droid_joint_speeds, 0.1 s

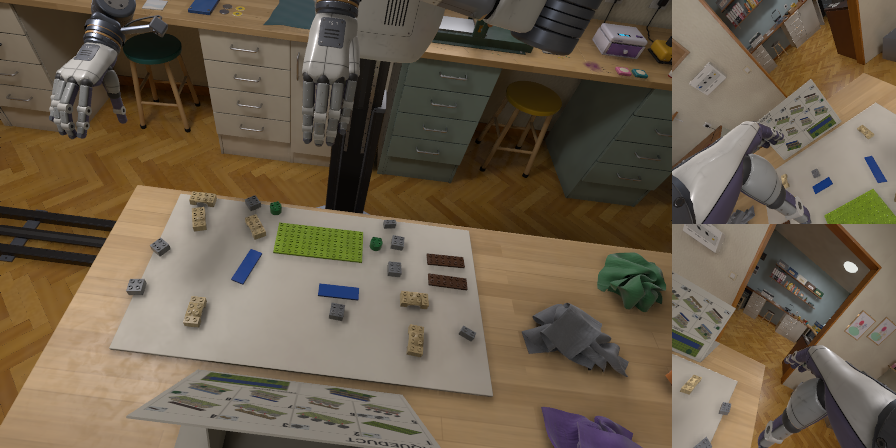R joints 21 117 -52 122 -17 -15 131, 466 -491 348, 41 4 -91, 91 -13 40, 96, tips 15 -12 123, 21 106 124, 4 106 125, -13 107 122, -28 104 102. L joints 103 6 -81 97 66 -98 87, 513 -90 469, 0 0 -100, -100 0 0, 96, tips 15 12 123, 21 -106 124, 4 -106 125, -13 -107 122, -28 -104 102. Torso joints 856. Base. Camera 1040 -44 851, -63 1 -78, -9 99 9

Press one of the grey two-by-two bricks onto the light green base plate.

[0.04, -0.79, 0.10, -0.24, 0.77, -0.87, -0.91, 0.00, 0.000, 0.000, 0.000, 0.000, 0.000, 0.000, 0.000, 0.000, 0.000, 0.000, 0.000, 0.000, 0.000, 0.000, 0.000, -0.01, 0.01, -0.01, 0.01, -0.01, 0.01, 0.01, 0.00, 0.000, 0.000, 0.000, 0.000, 0.000, 0.000, 0.000, 0.000, 0.000, 0.000, 0.000, 0.000, 0.000, 0.000, 0.000, 0.009, 0.000, 0.000, 0.00]
